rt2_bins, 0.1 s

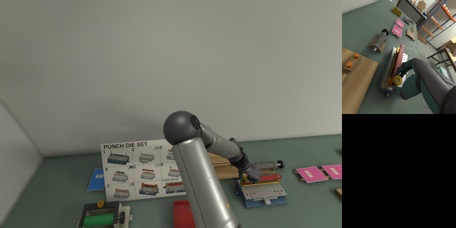R 435 -270 103, 0 0 -100, -18 -98 0, 28, tips 15 26 124, 25 69 125, 7 70 125, -10 43 56, -22 42 50. Base. Camera 29 145 846, 79 -8 -61, -10 -100 0

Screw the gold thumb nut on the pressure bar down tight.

0 128 128 133 128 128 128 151 128 128 128 128 128 128 128 127 128 128 127 131 129 126 129 128 128 128
